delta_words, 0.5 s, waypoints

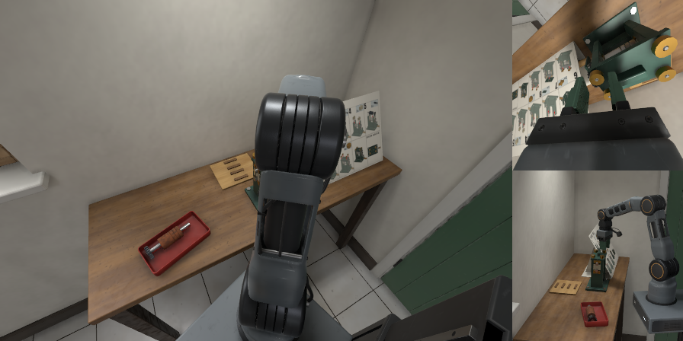R 111 455 537, 0 100 0, -99 0 -13, 34. Base. Head -45 46. Camera 1443, 0 72 70, 100 0 0

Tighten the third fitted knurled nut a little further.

R left 21 up 17 near 10 ccw 59 B500500500
